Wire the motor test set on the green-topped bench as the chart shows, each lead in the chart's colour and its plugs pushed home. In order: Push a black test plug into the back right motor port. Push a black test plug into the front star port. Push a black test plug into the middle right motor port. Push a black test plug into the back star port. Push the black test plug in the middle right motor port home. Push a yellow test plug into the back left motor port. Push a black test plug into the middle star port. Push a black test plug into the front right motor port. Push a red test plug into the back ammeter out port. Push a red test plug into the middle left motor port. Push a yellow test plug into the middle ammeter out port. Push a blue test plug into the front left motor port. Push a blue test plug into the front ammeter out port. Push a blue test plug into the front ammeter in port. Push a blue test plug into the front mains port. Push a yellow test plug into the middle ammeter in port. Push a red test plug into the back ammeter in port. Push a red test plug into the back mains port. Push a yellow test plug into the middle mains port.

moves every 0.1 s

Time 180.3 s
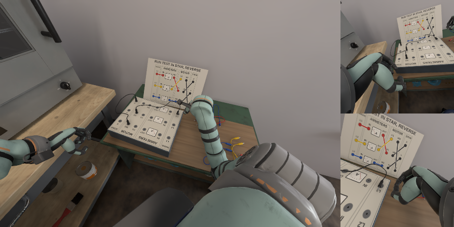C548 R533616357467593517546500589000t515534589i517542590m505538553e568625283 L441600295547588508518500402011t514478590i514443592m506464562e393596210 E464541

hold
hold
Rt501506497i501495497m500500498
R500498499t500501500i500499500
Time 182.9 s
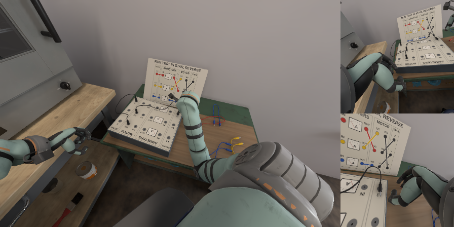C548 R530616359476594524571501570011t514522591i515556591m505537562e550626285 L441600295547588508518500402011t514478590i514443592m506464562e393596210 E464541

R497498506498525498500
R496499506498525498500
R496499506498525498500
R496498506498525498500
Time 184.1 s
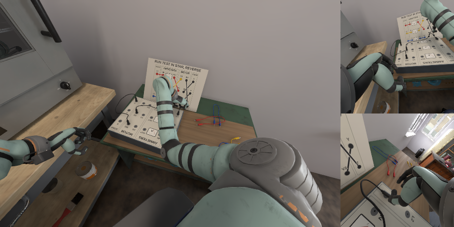C548 R527621368505597522598500479011t514522591i515556591m505537562e515611297 L441599295547588508518500402011t514478590i514443592m506464562e393596210 E464541

hold
R501500500
R500499499
hold
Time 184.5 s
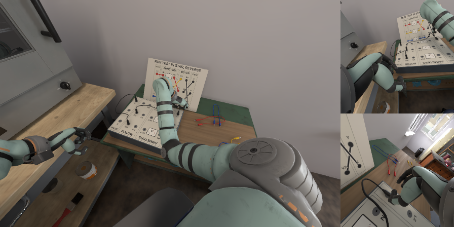C548 R527622368505597522598500479011t514522591i515556591m505537562e515611297 L441599295547588508518500402011t514478590i514443592m506464562e393596210 E464541

R501502500
R501512501501501500500
R501520501501502500500e511507500
R501523501e513507500
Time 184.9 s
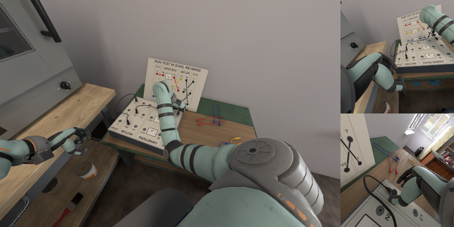C548 R527629369506597523597500477011t514522591i515556591m505537562e518613296 L441599295547588508518500402011t514478590i514443592m506464562e393595210 E464541

R502522500501501501500e511506499
R502516499
R501510499500500500500
R500504499
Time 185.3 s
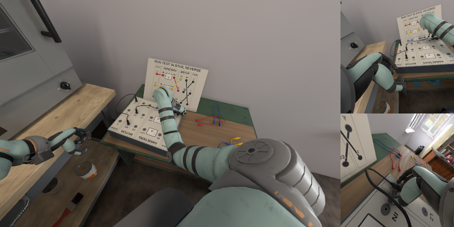C548 R527636369506597523597500476011t514522590i515556591m505537562e521615296 L441600295547588508518500402011t514478590i514443592m506464562e393596210 E464541

hold
hold
hold
Rt500505500i500496500
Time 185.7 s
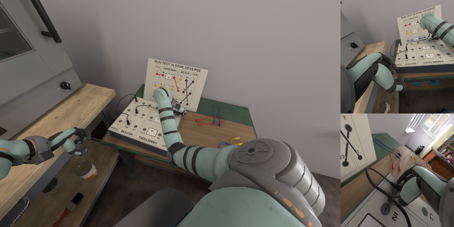C548 R527636369506597523597500476011t515522590i515556591m505537562e521615296 L441600295547588508518500402011t514478590i514443592m506464562e393596210 E464541

hold
Ri501495500
Ri501495500
Ri500495500
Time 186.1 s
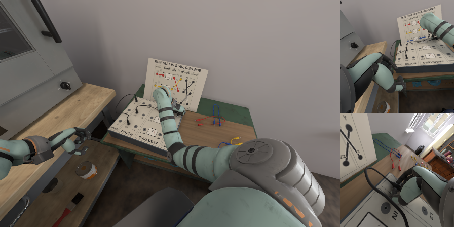C548 R527636369506597523597500476006t515525590i515551591m506537562e521615296 L441600295547588508518500402011t514478590i514443592m506464562e393596210 E464541

Ri500495500
Rt500503500i500499500
Rt499501499i500499499
Rt500504498i501495497m500500498
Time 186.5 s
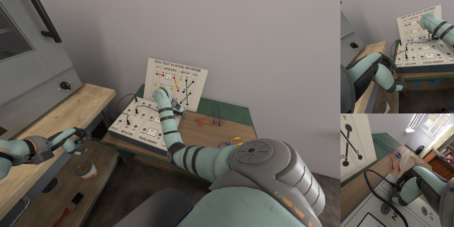C548 R527636369506597523597500476004t515526590i515548591m506537562e521615296 L441600295547588508518500402011t514478590i514443592m506464562e393596210 E464541

Rt501508496i502492495m500500497
Rt501509497i502492496
Rt500510497i501492497m500500497
Rt501509497
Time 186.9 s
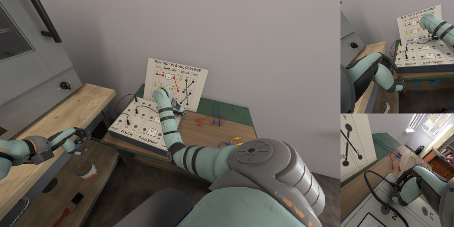C548 R527636369506597523597500476002t515527589i516546591m506537559e521615296 L441600295547588508518500402011t514478590i514443592m506464562e393596210 E464541

Rt501510496i501492496m500500497
hold
Rm500500497
R501498499500499500500
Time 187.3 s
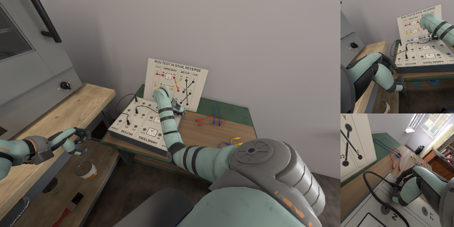C548 R527636369506597523597500477001t515528589i517546591m506537555e521615296 L441600295547588508518500402011t514478590i514443592m506464562e393596210 E464541

R500492498500495500500
R499488497500489500500t501507498i500493497m500500498
R497489494500482500500t501504499i499496498
R496490493500477500500t501505498m500501498e514512488
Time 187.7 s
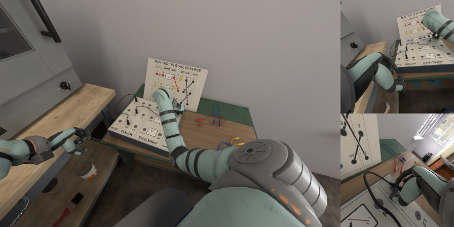C548 R525632367501597524600500498002t515527590i517547592m506537553e524618293 L441599295547588508518500402011t514478590i514443592m506464562e393596210 E464541

R496492493500475501500t501506498i499494497e517512488
R496494493500474501500t501508497i501493496
R496496492500473500500t501509496i501492496
R495497492500474500500i502491495e533509496
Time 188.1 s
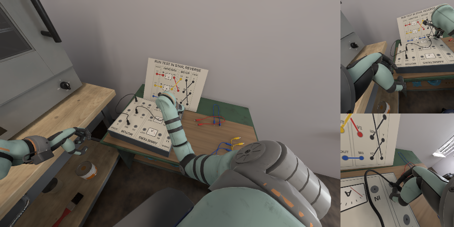C548 R523630364491597523593500538002t515528590i515547592m506538552e534623288 L441599295547588508518500402011t514478590i514443592m506464562e393596210 E464541

R495498493499474500500t501510495e536507500
R496498493499473501500e537504501
R496497493500473501500e537502501
R496497493500474501500e537499503
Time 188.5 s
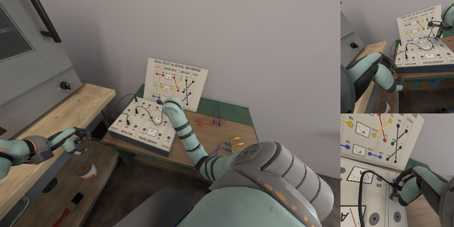C548 R520630361484597518573499568001t515528590i518546592m506538552e551626287 L441599295547588508518500402011t514478590i514443592m506464562e393596210 E464541

R496498493499474501500
R495498493500474501500
R495499494500474501500
R495500494499473501500e540487509
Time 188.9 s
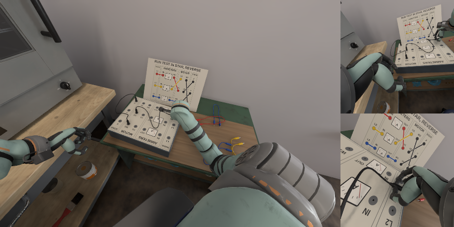C548 R517630357478597508535500594001t514528590i518547592m506538552e567624289 L441599295547588508518500402011t514478590i514443592m506464562e393596210 E464541

R495500494499473501500t503509496
R496499494500474501500
R496499494500474501500
R495499494500473501500
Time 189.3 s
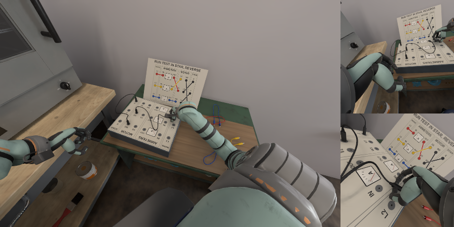C548 R514631354477597499494500600002t516528590i518547592m506538552e582617292 L441600295547588508518500402011t514478590i514443592m506464562e393596210 E464541

R495499494499474502500
R495500494499475502500
R495502495500476501500
R495504496500478501500
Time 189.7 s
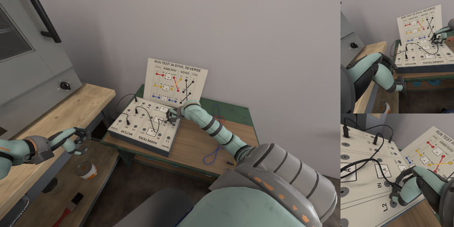C548 R512632351479597491461500592002t516528590i518547592m506538552e590611295 L441600295547588508518500402011t514478590i514443592m506464562e393596210 E464541

R496506496500482501500
R497506497500486501500
R498504498500490501500t502507497i499493495
R499502498500493500500t501504499i498496498
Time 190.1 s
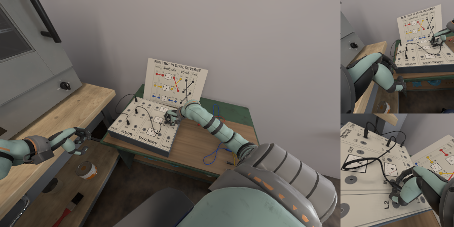C548 R511635350481597485439500580002t516528590i517547591m506538552e593609296 L441600295547588508518500402011t514478590i514443592m506464562e393596210 E464541

hold
R500499499
hold
hold
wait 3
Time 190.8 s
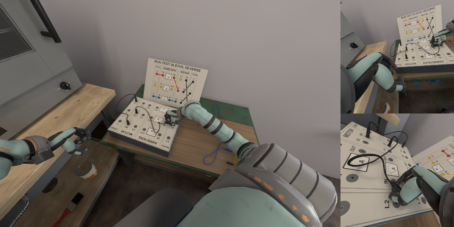C548 R511635350481597485438500579003t517527591i515547592m506538552e593608296 L441600295547588508518500402011t514478590i514443592m506464562e393596210 E464541

hold
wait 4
Rt500503498i501497498
Rt500501500i500499500
Rt500499500i500501500
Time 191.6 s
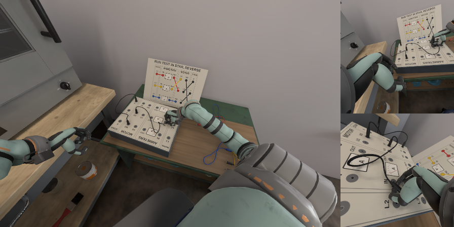C548 R511635350481597485438500579003t517527590i516547592m506538552e593608296 L441600295547588508518500402011t514478590i514443592m506464562e393596210 E464541

Rt500499500i500501500
Rt500498500i500502500
Rt500497500i500502500
Rt499494500i499508499m500499502
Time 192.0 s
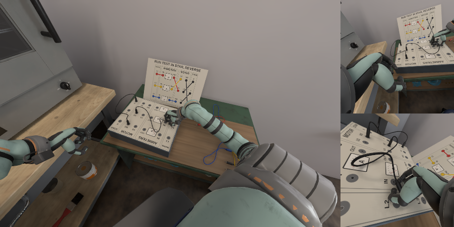C548 R511635350481597485438500579007t517524591i515550592m506538552e593608296 L441600295547588508518500402011t514478590i514443592m506464562e393596210 E464541

Rt499496500m500499505
Rt498499500m500499507
hold
Rm500500505
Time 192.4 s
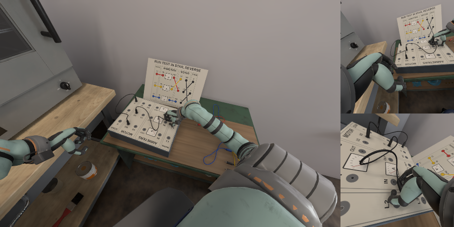C548 R511635350481597485438500579013t515521591i514557591m506536559e593608296 L441600295547588508518500402011t514478590i514443592m506464562e393596210 E464541

hold
Rt500501500i500499500m499500503
Rm499500503
R500496499
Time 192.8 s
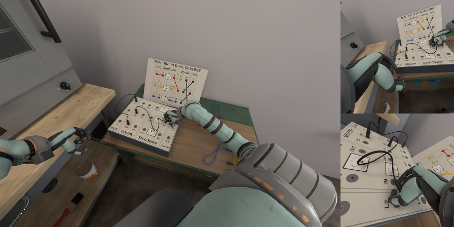C548 R511635350481597485438500579011t515522591i514557591m505536563e593608296 L441600295547588508518500402011t514478590i514443592m506464562e393596210 E464541

R500485499m500501502
R500472499502500498500m500501500
R499460499505500493500m500500499
R498456498508500489500e497476531
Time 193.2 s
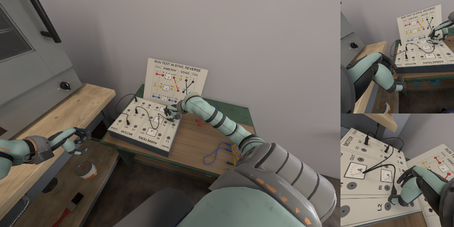C548 R510622350488599491438500579011t515523591i514556591m505537563e594603303 L441600295546588508518500402011t514478590i514443592m506464562e392596210 E464541

R498468497512500484500e491480529
R498484497515500480500
R497493497516500480500
R497498497515499480500
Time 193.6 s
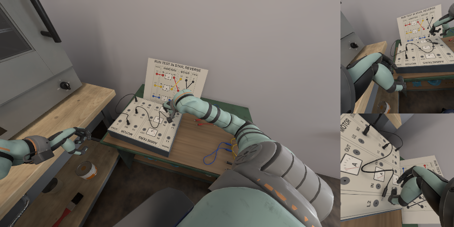C548 R510616350517598513439500579011t515523591i514556591m505536563e589595314 L441599295547588508518500402011t514478590i514443592m506464562e393596210 E464541

R498499497515500479500
R498499497516500480500
R497500498515499481500
R498501498514500481500
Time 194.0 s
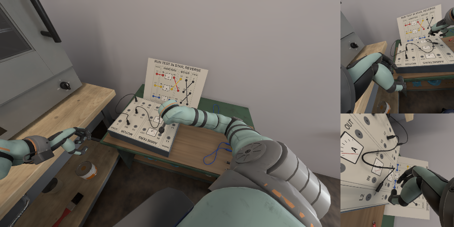C548 R510616350545582535438500579011t515523591i514556591m505536563e579597319 L441599295546588508518500402011t514478590i514443592m506464562e393596210 E464541

R499503497512500484500
R499507497510500488500
R500512498506500492500
R500513499503500496500
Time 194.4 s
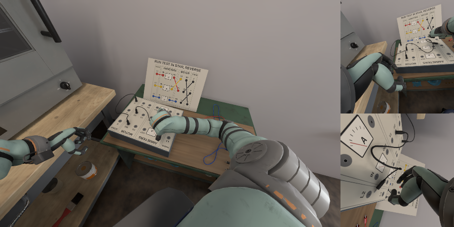C548 R510620349557569545438500579011t515523591i514556591m505536563e573601318 L441599295547588508518500402011t514478590i514443592m506464562e393596210 E464541

R501508499
hold
R500499499
hold
R500498499
R498489501499502501500
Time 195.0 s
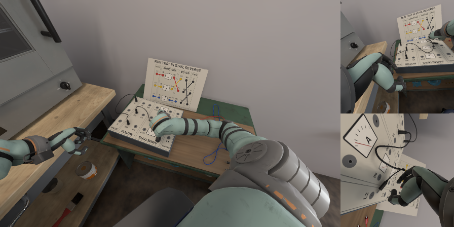C548 R510622349557568545438500579011t515523591i514556591m505536563e573601318 L441599295547588508518500402011t514478590i514443592m506464562e393596210 E464541

R496479502498506503500
R495482502496512507500
R496491503495518510500e463534473
R498496503495521511500e456535466
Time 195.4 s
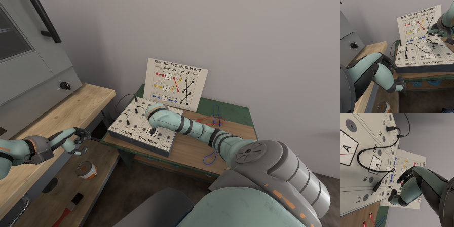C548 R508616351556577530453500588011t515523591i514556591m505536563e561612310 L441599295547588508518500402011t514478590i514443592m506464562e393596210 E464541

R499497502495522512500e454527467
R499498501496520511500
R499500501498517510500
R499504501500512507500e484504489
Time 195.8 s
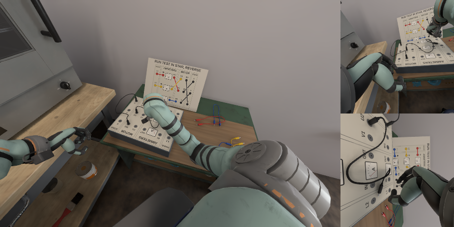C548 R508616351548588508482501598011t515523591i514556591m505536563e544620298 L441599295547588508518500402011t514478590i514443592m506464562e393595210 E464541

R498509501500507504500e495502494
R499508500e501501498
hold
R500499499501500500500
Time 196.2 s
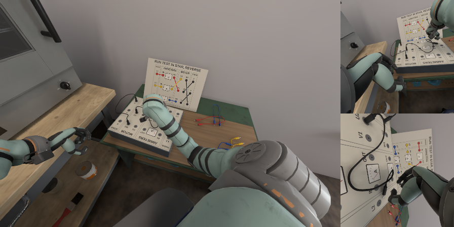C548 R507619352545589505488501599011t515523591i514556591m505536563e543621296 L441599295547588508518500402011t514478590i514443592m506464562e393596210 E464541

hold
R501498500
R501493504498502500500
R501487508496504499500
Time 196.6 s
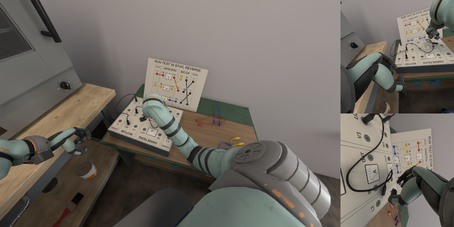C548 R507619352545589505489500599011t515523591i514556591m505536563e541621296 L441599295547588508518500402011t514478590i514443592m506464562e393596210 E464541

R500489509493508497500
R500495508489513495500
R500498508487514495500
R500499507487514496500
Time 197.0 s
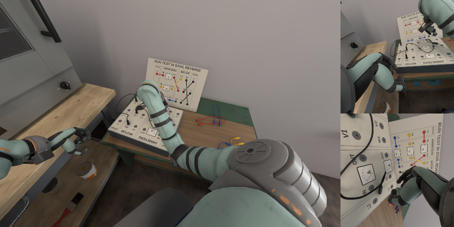C548 R507616356548586485504515599011t515523591i514556591m505536563e522616295 L441599295547588508518500402011t514478590i514443592m506464562e393596210 E464541

R501502506488512497500
R501505506490509498500
R501509505494506499500
R501512503
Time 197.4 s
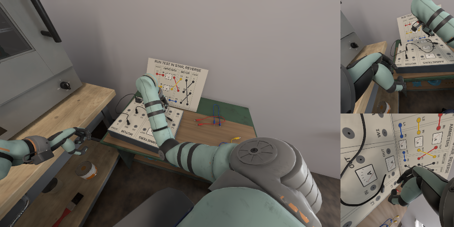C548 R507619358547579461522532592011t515523591i514556591m505536563e513609297 L441599295547588508518500402011t514478590i514443592m506464562e393596210 E464541

R501509501
hold
hold
R506507496500501500500
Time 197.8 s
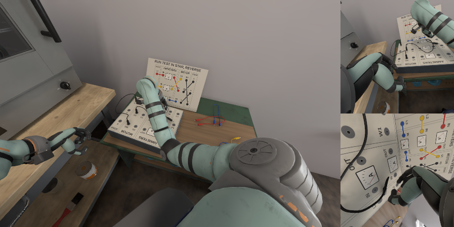C548 R507621359547579461522532592011t515523591i514556591m505536563e514610297 L441599295547588508518500402011t514478590i514443592m506464562e393596210 E464541

R511517492e516511496
R513520491500501499500e520514495
R514519491
R511515492
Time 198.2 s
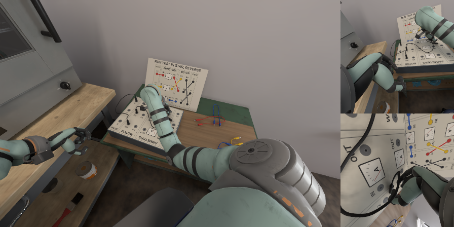C548 R512630355547579460524532592011t515523591i514556591m505536563e521616294 L441599295547588508518500402011t514478590i514443592m506464562e393596210 E464541

R507511493
R504505496
hold
hold
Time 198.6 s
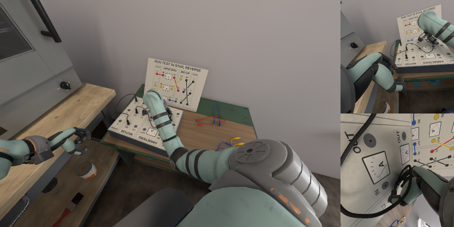C548 R514633354547579460524532592011t515523591i514556591m505536563e524618292 L441599295547588508518500402011t514478590i514443592m506464562e393596210 E464541

Rt500501500i500499500
Rt500505500i500495500
hold
Ri501495500
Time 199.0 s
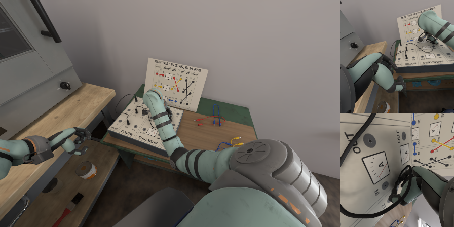C548 R514633354547579460524532592006t515526591i515553592m505536563e524618292 L441599295547588508518500402011t514478590i514443592m506464562e393596210 E464541

Ri501495500
Rt500501500i501495500
Rt500501500i500495500
Rt500500499i500498499
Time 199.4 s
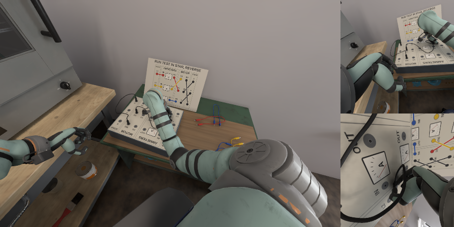C548 R514633354547579460524532592002t515527591i515548592m505536563e524618292 L441599295547588508518500402011t514478590i514443592m506464562e393596210 E464541

Rt501504497i501496497m500500498
Rt501508495i502492495m500500497
Rt501508495i501492495
Rt501510495i501490495m500500497
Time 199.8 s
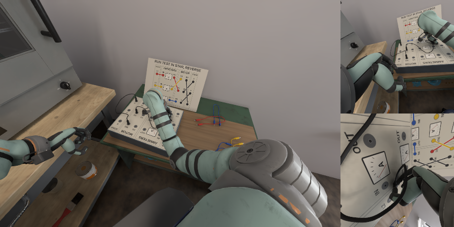C548 R514633354547579460524532592002t515528590i516548591m505536560e524618292 L441599295547588508518500402011t514478590i514443592m506464562e393596210 E464541

Rt501510496
Rm500500497
hold
hold
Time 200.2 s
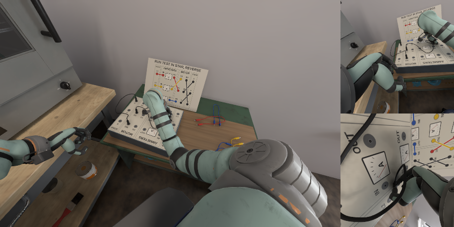C548 R514633354547579460524532592001t515528590i515547592m505536556e524618292 L441599295547588508518500402011t514478590i514443592m506464562e393596210 E464541

Rt501510495m500500497
hold
R502500500
Rm500501499
R501499499
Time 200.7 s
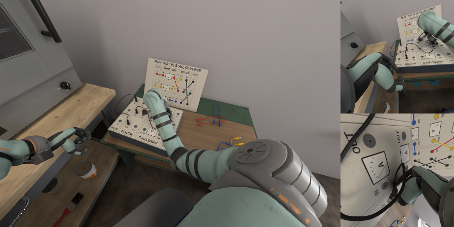C548 R514633354547579460524532592002t515528590i515547592m505537554e524618292 L441599295547588508518500402011t514478590i514443592m506464562e393596210 E464541

hold
hold
Rt500507497i501494496
Rt500502499i500498499
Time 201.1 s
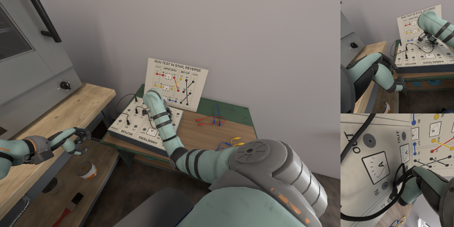C548 R514633354547579460524532592002t515528590i515547592m505537553e524618292 L441599295547588508518500402011t514478590i514443592m506464562e393596210 E464541

Rt500499500i500501500
Rt500498500i500502500
Rt500497500i500502500
Rt500497500i500503500
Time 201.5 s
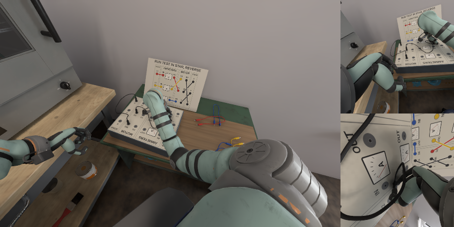C548 R514633354547579460524532592005t515525590i515549592m505537553e524618292 L441599295547588508518500402011t514478590i514443592m506464562e393596210 E464541

Rt500496500i499506500m500499502
Rt500499500m500500505
Rm500499506
Rm500500505
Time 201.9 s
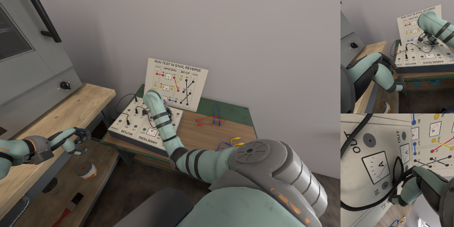C548 R514633354547579460524532592009t515524590i514555592m505536559e524618292 L441599295547588508518500402011t514478590i514443592m506464562e393596210 E464541

Rm500500504
hold
hold
R500501499m500500501
R500502499
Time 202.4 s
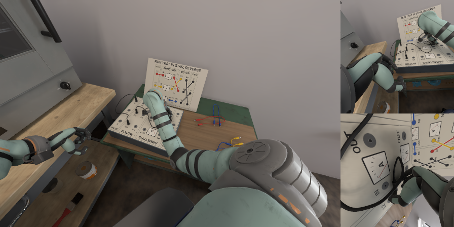C548 R514634354547579460524532592009t515524590i514555592m505536562e524618292 L441599295547588508518500402011t514478590i514443592m506464562e393596210 E464541

hold
R500502499
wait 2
Rt500504500i500497500
Rt500505500i501495500
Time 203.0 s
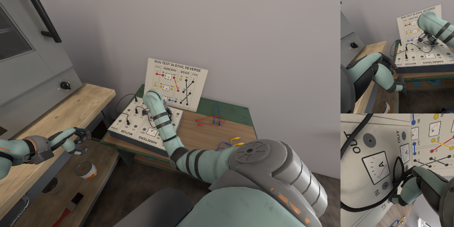C548 R514634354547579461524531592007t515526590i515554591m505536562e524618292 L441599295547588508518500402011t514478590i514443592m506464562e393596211 E464541

hold
Ri501495500
Ri501495500
Rt500501500i501495500
Rt500502500i501494499
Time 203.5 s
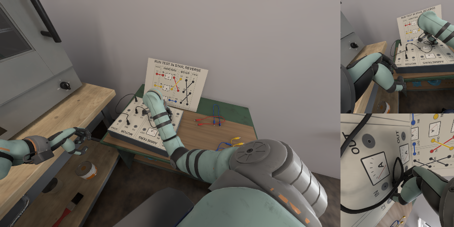C548 R514634354547579461525531592003t515529590i515552592m505536562e524618292 L441599295547588508518500402011t514478590i514443592m506464562e393596210 E464541

Rt500503500i501494499
Rt500501500
Rt500501499i500497499
Rt501504497i501494496m500500498
